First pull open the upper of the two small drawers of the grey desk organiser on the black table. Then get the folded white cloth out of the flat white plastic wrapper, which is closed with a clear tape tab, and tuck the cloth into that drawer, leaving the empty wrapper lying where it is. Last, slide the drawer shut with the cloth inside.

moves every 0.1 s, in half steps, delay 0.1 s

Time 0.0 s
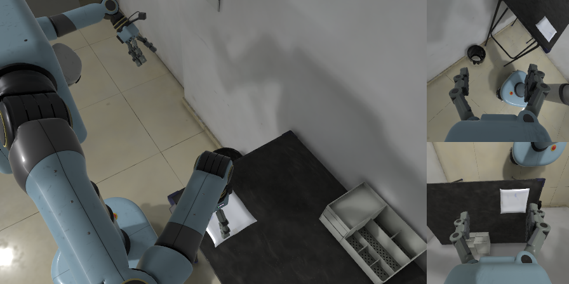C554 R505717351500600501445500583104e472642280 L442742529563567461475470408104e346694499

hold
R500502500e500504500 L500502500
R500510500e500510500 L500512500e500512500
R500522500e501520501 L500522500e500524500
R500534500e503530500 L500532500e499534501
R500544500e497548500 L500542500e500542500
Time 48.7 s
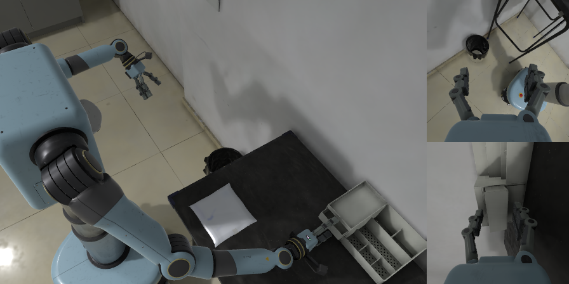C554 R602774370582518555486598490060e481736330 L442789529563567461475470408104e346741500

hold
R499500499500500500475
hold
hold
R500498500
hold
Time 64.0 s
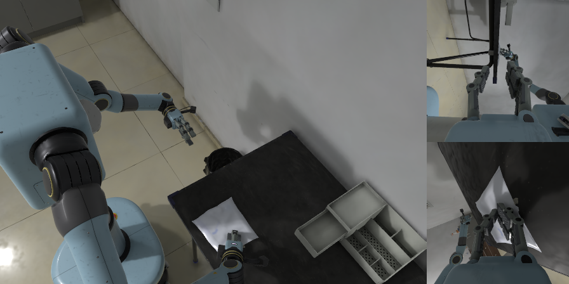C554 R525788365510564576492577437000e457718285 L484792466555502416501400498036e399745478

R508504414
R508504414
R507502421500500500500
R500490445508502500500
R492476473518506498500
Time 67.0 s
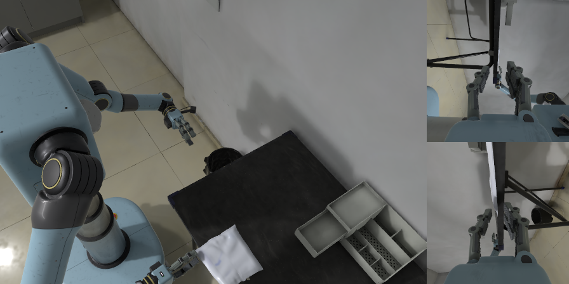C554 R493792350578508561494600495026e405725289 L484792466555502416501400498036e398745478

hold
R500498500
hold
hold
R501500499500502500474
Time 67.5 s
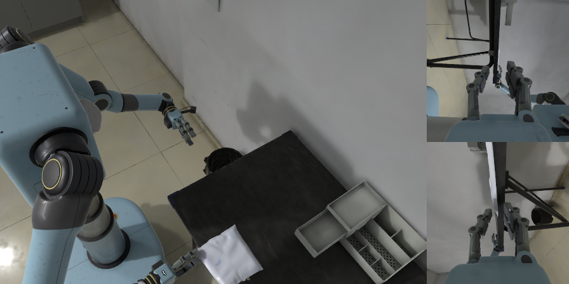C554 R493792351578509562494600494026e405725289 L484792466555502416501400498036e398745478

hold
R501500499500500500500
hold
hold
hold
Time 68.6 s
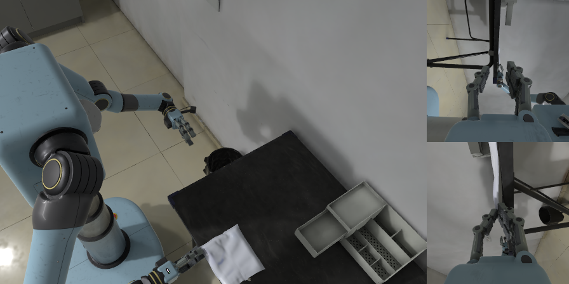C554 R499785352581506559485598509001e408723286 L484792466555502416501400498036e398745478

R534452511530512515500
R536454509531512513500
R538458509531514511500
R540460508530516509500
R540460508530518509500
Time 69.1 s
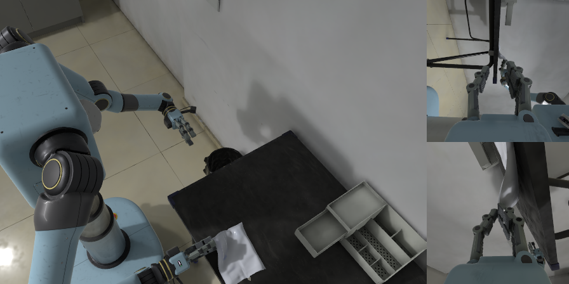C554 R508775354586502551477590536001e412722284 L484792466555502416501400498036e398745478

R541462506528520508500
R543464507528520508500
R543466507530518506500
R541470503530520506500
R538472501530520504500
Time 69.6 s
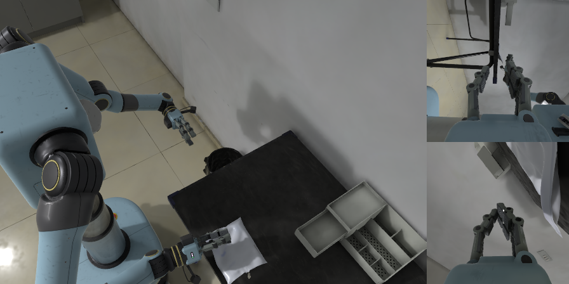C554 R519765356593496536479575563000e415727287 L484792466555502416501400498036e398745478

R528478502523516502500
hold
R503496500503504500500
hold
hold
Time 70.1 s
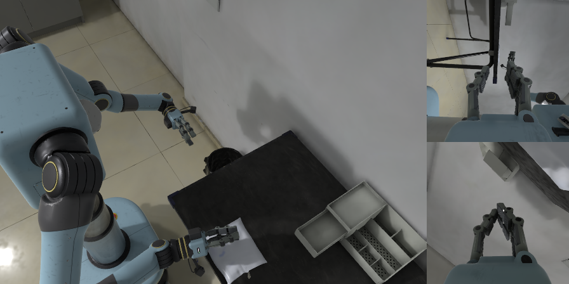C554 R524762356596494526484565574000e415732292 L484792466555502416501400498036e398745478

hold
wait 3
R497512500493504513500
R493526502486510526500
R490532504485512530500
R490532504485510530500
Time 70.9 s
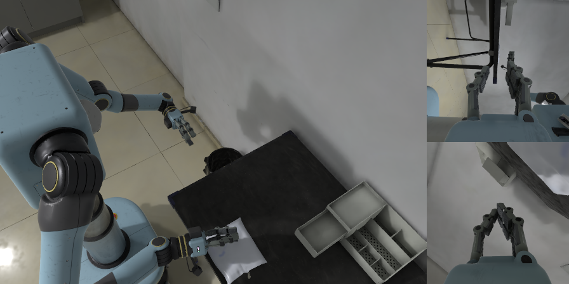C554 R524764356597504522481567572000e414732292 L484792466555502416501400498036e398745478

R490532502484510532500
R490532502484510532500
R489530503484510532500
R490532504484510532500
R492540503485510530500
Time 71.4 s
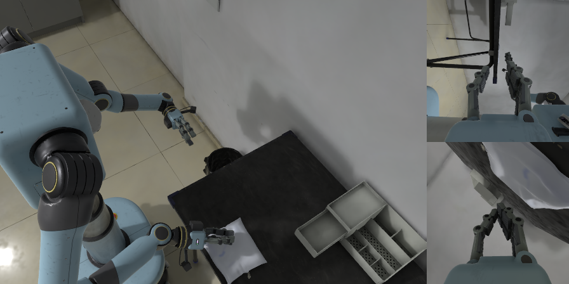C554 R521773357593534510468570564000e412735296 L484792466555502416501400498036e398745478

R494546503487510529500
R499546501489508523500
R501542501492504514500
R497530494495498509500
R493514490499490504500
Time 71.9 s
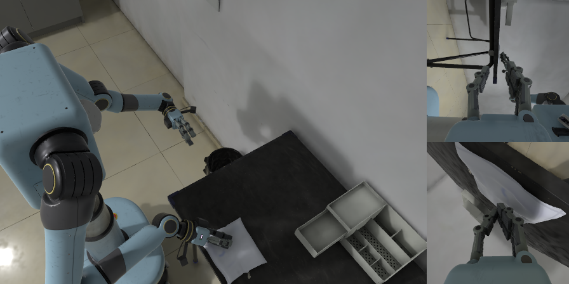C554 R520786358583555498457568559000e413743306 L484792466555502416501400498036e398745478

R487506485500484500500
R487502482500480500500
R485500481500480500500
R485500481500480500500
R485494483497482497500
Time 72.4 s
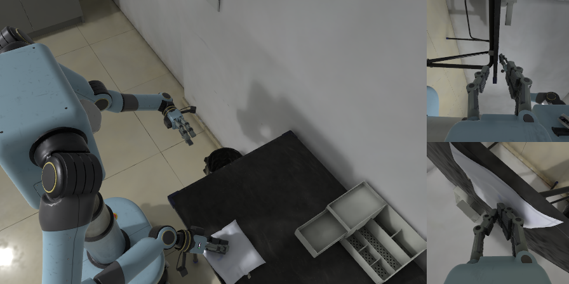C554 R517787354583556509448568552000e416734294 L484792466555502416501400498036e399745478

R484486488494486494500
R486476495490490488500
R484468499485494483530
R476472499483496481500
R462478497481496476500
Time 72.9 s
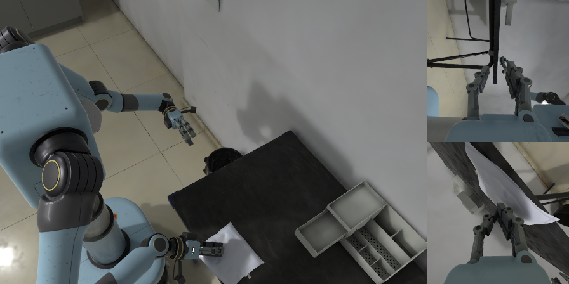C554 R512781352586549514450577538003e413725287 L484792466555502416501400498036e399745478

R442492491480496475500
R425502489478496474500
R416506486477496472500
R418508488475494471500
R435522493477494472500
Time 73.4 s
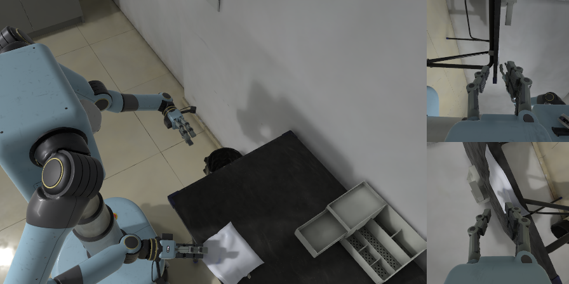C554 R497780349594532510467592522030e390725296 L484792466555502416501400498036e399745478

R453538497478494474500
R475552501478494476500
R487556502481494479500
R496536504488496486500
hold
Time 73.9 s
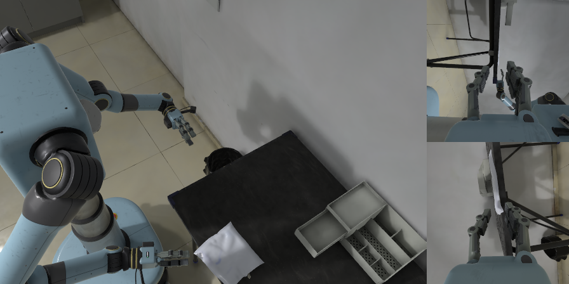C554 R486792348599509511491600500030e381731311 L484792466555502416501400498036e398745478

hold
hold
R520502508500492500500
R540504516500486500500
R543502516
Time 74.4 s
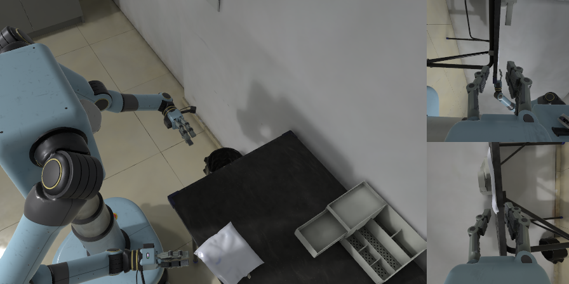C554 R487792349599508513492600499030e383731310 L484792466555502416501400498036e398745478

R534500511
R517500505500498500500
hold
hold
R500498500500500500470
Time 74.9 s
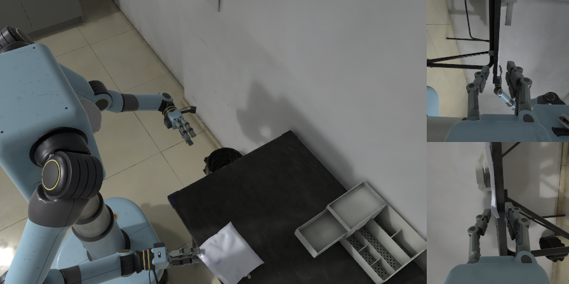C554 R494793352598508518492600498030e389734308 L484792466555502416501400498036e398745478

hold
hold
hold
hold
hold
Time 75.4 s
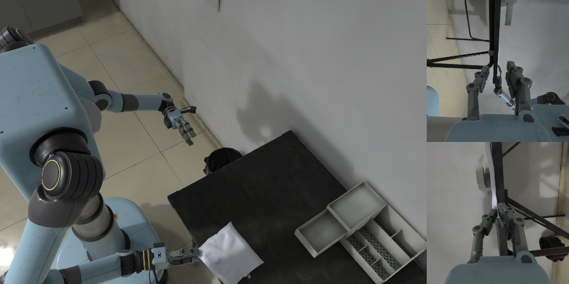C554 R494792352598508518492600498002e389734308 L484792466555502416501400498036e398745478

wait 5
R500500500
hold
hold
hold
R509478503514504502500
R518456504530506504500
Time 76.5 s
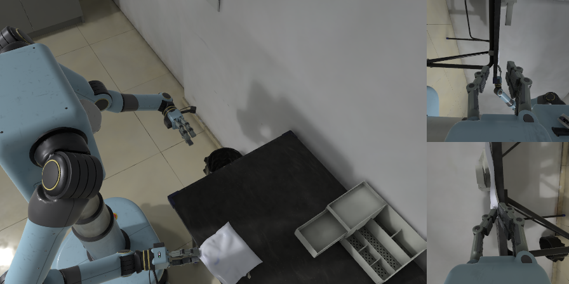C554 R495792352598508517492600500002e389734308 L484792466555502416501400498036e398745478

R523448505534506502500
R523448505534506502500
R526450505535506501500
R528452505535506501500
R534454505534508499500
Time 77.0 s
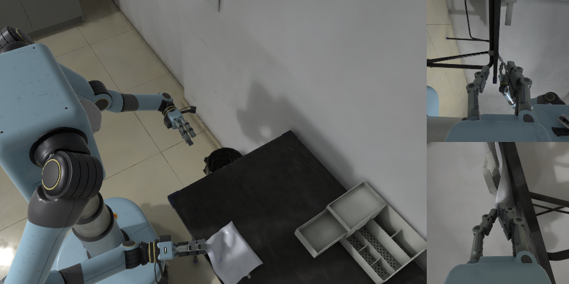C554 R501779353599506515490594532002e390732304 L484792466555502416501400498036e399745478

R537454505534508499500
R540456505534510496500
R541460503534510496500
R543460505535508498500
R544464503534508499500
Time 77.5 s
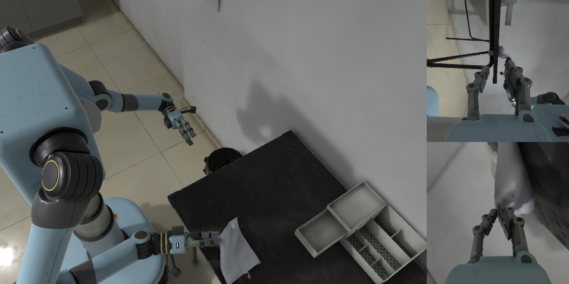C554 R512767354600501508495579561002e396735303 L484792466555502416501400498036e398745478

R544466503534510496500
R542468502534510496500
R540470502534508496500
R538470503532508495500
R534468502530508495500
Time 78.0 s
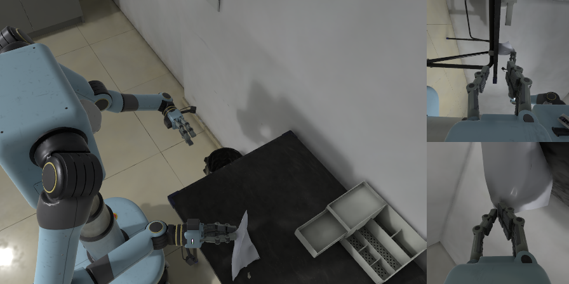C554 R523759355600497500502556583002e406740304 L484792466555502416501400498036e398745478

R527468501527506495500
R518470501517504497500
R510472501
R506472503501502499500
R504472501
